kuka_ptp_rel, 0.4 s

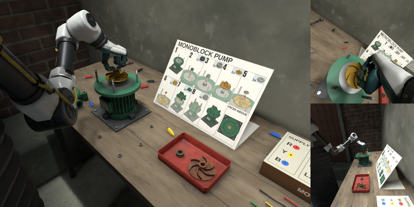R joints 19 10 94 -21 -92 54, 491 -380 203, 0 0 -100, 50 -87 0, 2, tips 18 34 106, 18 58 108, 7 45 63, -10 43 56, -22 42 51. Torso joints 443. Base. Camera -315 -438 592, 82 -9 -57, -12 -99 -1

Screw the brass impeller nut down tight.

PTP_REL {A1 -6.51, A2 11.92, A3 8.67, A4 28.12, A5 10.57, A6 -27.08}
GRIP(9.6)
SET_thumb({thumb_x 0.2, thumb_y -10.1, thumb_z 2.9})
SET_index({index_x -2.2, index_y 11.7, index_z 3.5})
